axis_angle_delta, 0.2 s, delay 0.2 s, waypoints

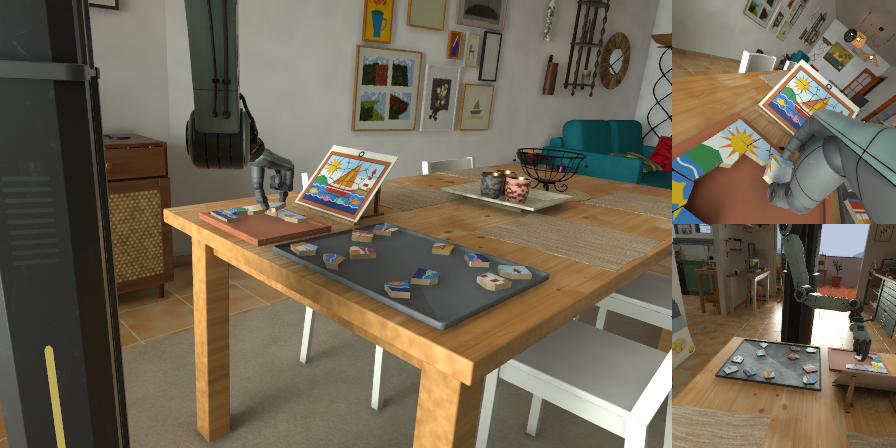R 306 567 61, 14 7 -99, 87 47 15, 25, tips 20 25 148, 20 85 150, 8 54 76, -14 51 67. Base. Camera -23 -691 371, 36 89 -27, 93 -36 5

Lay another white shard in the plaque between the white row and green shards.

position: -2.5 3.4 -0.4; rotation: 0.05 -0.07 -1.00 13.0; gripper: 0.9; thumb: 0.1 1.1 -0.2; index: 0.1 -1.0 -0.2; middle: 0.0 -0.1 0.1; ring: 0.0 -0.1 0.1
base: 0.0 0.0 0.0
